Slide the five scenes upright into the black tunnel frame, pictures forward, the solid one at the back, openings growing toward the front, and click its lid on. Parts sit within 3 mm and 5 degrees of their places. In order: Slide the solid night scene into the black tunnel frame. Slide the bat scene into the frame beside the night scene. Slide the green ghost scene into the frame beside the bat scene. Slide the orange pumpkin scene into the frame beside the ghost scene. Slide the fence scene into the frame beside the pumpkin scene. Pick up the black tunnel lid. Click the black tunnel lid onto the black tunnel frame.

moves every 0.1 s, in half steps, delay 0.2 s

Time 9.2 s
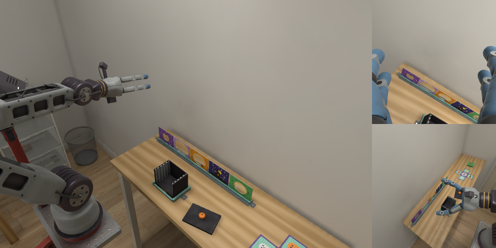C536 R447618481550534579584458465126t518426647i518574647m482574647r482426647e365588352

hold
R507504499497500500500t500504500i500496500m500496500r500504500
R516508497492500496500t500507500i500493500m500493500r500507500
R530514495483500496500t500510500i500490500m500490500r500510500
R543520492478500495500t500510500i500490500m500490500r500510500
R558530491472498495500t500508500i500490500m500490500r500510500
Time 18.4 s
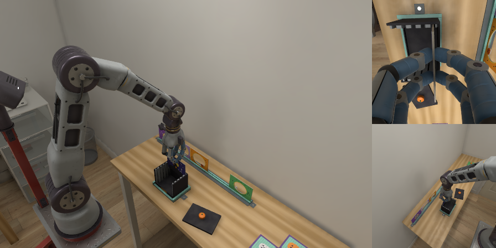C536 R487696462501600500572500569000t518493646i518506646m482506646r482494646e425574421

R500526500
R500512500
R500504500
hold
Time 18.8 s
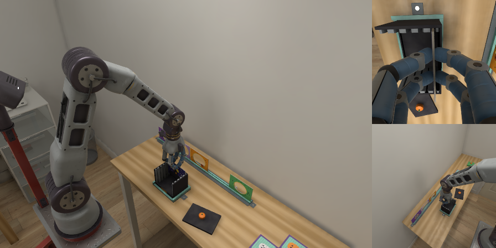C536 R487704462501600500572499569000t518493646i518506646m482506646r482494646e429576424

hold
Rt500513493i500480489m500479488r500521488
Rt500505498i500493497m500492497r500508497
Rt500499500i500501500m500501500r500499500
hold
Rt500499500
Ri500500499m500500499r500500499
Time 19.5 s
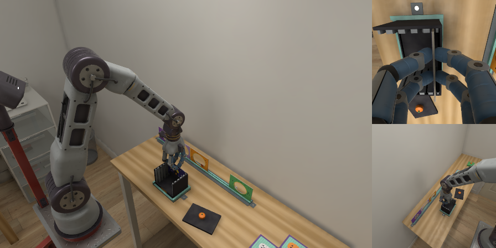C536 R487704462501600500572499569000t518492646i518508646m482508647r482492647e429576424

Rt500498499i500502499m500502499r500498499
Rt500495500i500506500m500506500r500494500
Rt500494500
Rt500497501
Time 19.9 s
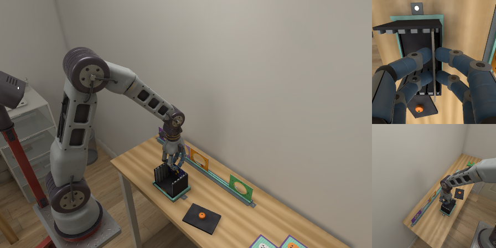C536 R487704462501600500572499569003t518490646i518509646m482510646r482490646e429576424

Rm500501500r500499500
hold
hold
R499482508t500498500i500502500m500502500r500498500
R496466519t500495500i500505500m500505500r500495500
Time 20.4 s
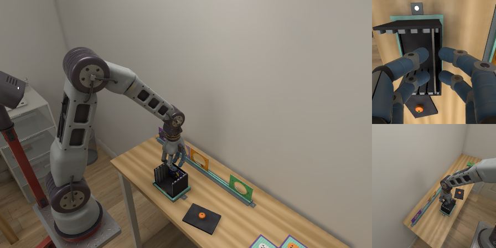C536 R487704462501600500572499569012t518486647i518514646m482514646r482486646e429576424

R491458545
R486464570
R478476595
R474490609
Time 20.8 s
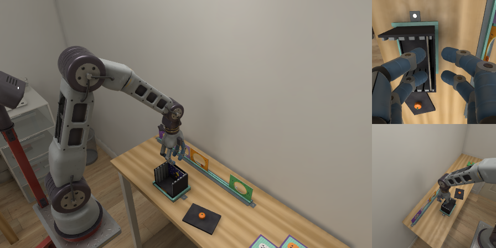C536 R486698468501600500572499569021t518481647i518518646m482518646r482482646e426575424

R475498616
R475500616501500502500
R473502614
R473504614
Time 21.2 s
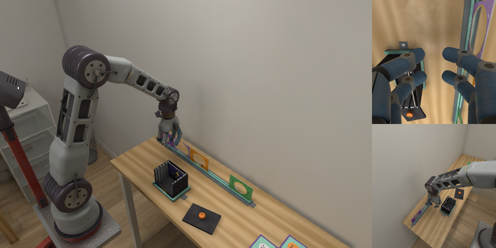C536 R481695490501600499572500569022t518481647i518519646m482519646r482481646e426577433

R473508614501500502500
R476516612
R478524597
R482528581
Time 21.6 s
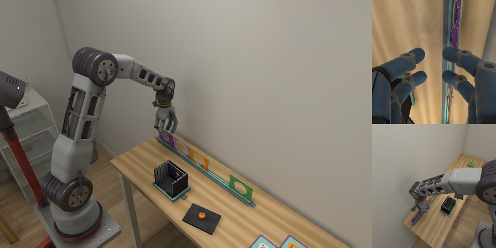C536 R475697514500600499572500569022t518481647i518519646m482519646r482481646e428583447

R487524558
R491520539
R496510519
hold
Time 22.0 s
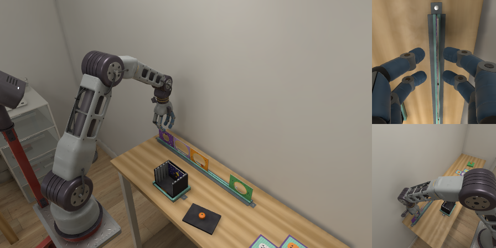C536 R472702529500600500572500569022t518481647i518519646m482519646r482481646e430590459

hold
hold
R500514500
R500526503t500502500i500499500m500499500r500501500
R500534503
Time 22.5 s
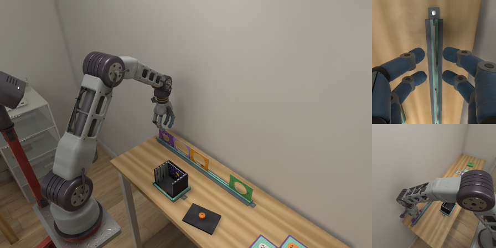C536 R471702531500600500572500569022t518481647i518519646m482519646r482481646e430592460

R500530500t500506498i500492498m500492498r500508498
R500522500t500502500i500499500m500499500r500501500
R500512500
R500506500t500506498i500491497m500491497r500509497
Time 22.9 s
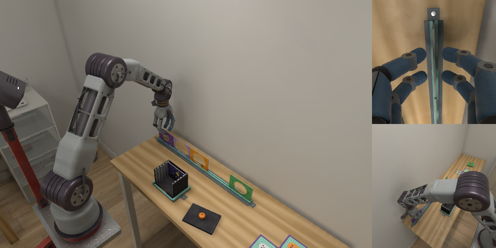C536 R471708531500600500572500569017t518484646i518517646m482517646r482483646e431594463

Rt500500501i500500501m500500501r500500501
Rt500503499i500497499m500497499r500503499
Rt500507498i500492497m500492497r500508497
Rt500502500i500499501m500499501r500501501
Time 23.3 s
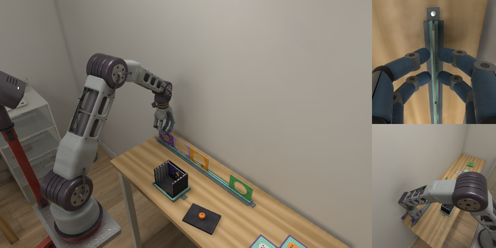C536 R471710531500600500572500569007t518488645i518512645m482511645r482488645e432595463

Rt500502501i500500502m500499502r500500502
Rt500500501i500500501m500500501r500500501
Rt500510496i500486494m500486494r500514494
Rt500517491i500475486m500475486r500525486
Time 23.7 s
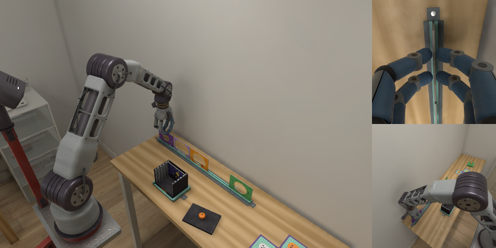C536 R471710531500600500572500569004t518490646i518511646m482510646r482489646e432594463

Rt500499501i500501501m500501501r500498501
Rt500506498i500492497m500491497r500508497
Rt500513494i500482491m500481491r500518491
Rt500518490i500475486m500475485r500525486
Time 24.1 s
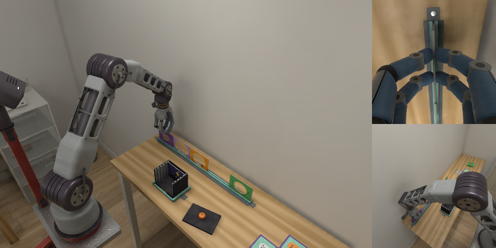C536 R471710531500600500572500569000t518493645i518507645m482507645r482493645e432594463

Ri500476486
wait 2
R500484500
R500466497
R495444488
R493432477
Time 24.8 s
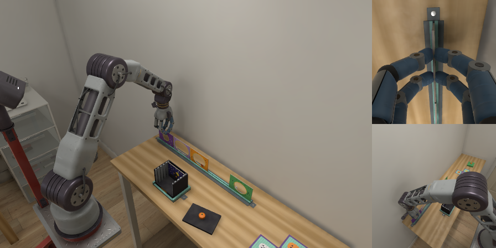C536 R471709531500600500572500570000t518494645i518507645m482507645r482494645e431594463

R488418461
R485416445
R489422428
R499436415498500501500
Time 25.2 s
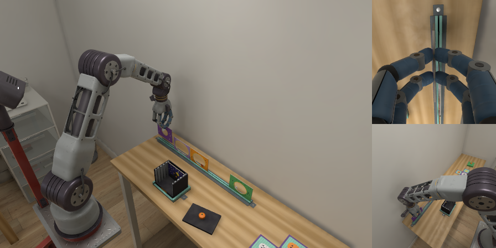C536 R470696527500600500572500570000t518494645i518507645m482506645r482493645e427587455

R512458406
R523476400
R530492396
R533496396
